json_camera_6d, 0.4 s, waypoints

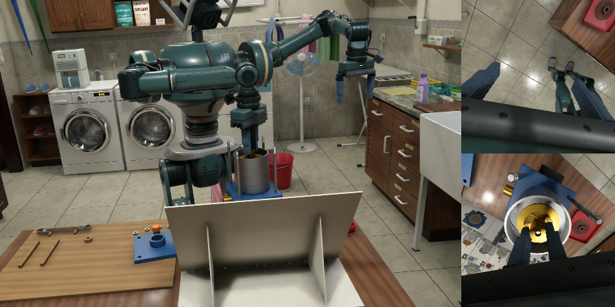R 57 -14 1168, 7 94 32, 63 -29 72, 23. L 414 -188 1371, 6 94 33, -91 18 -37, 110. Base. Camera 1463, -6 -94 -33
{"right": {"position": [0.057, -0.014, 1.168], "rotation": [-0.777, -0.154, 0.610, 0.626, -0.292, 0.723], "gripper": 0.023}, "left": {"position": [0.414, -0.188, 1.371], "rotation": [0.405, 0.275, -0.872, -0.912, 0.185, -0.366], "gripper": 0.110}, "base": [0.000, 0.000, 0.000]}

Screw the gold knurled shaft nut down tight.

{"right": {"position": [0.057, -0.014, 1.168], "rotation": [-0.014, -0.326, 0.945, 0.998, -0.068, -0.009], "gripper": 0.000}, "left": {"position": [0.414, -0.188, 1.371], "rotation": [0.405, 0.274, -0.872, -0.912, 0.185, -0.366], "gripper": 0.110}, "base": [0.000, 0.000, 0.000]}
